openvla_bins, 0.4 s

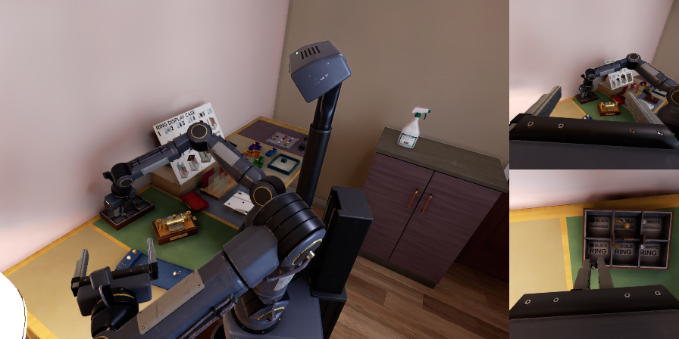R -556 172 1198, -36 69 63, 49 -43 75, 12. L -275 164 592, -34 -48 81, 94 -10 34, 110. Base. Camera 1779, 10 -83 -54

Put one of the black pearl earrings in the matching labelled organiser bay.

90 129 167 128 126 127 20 128 128 128 128 128 128 255 128 128 128
